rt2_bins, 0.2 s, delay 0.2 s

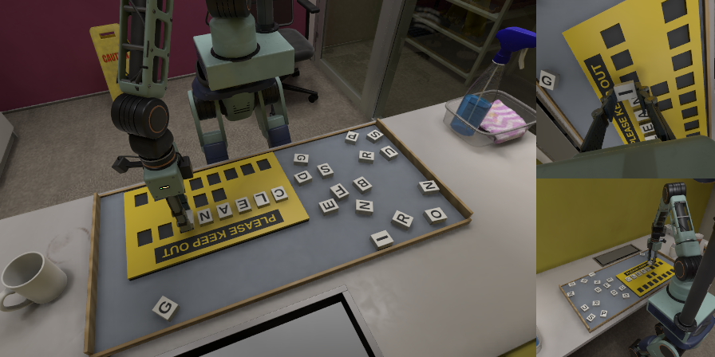R 454 -262 834, 1 0 -100, -100 10 -1, 41. Base. Camera 904 -190 1400, -64 20 -74, 33 94 -4

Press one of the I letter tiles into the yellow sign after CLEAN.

0 127 128 120 128 128 129 200 128 128 128
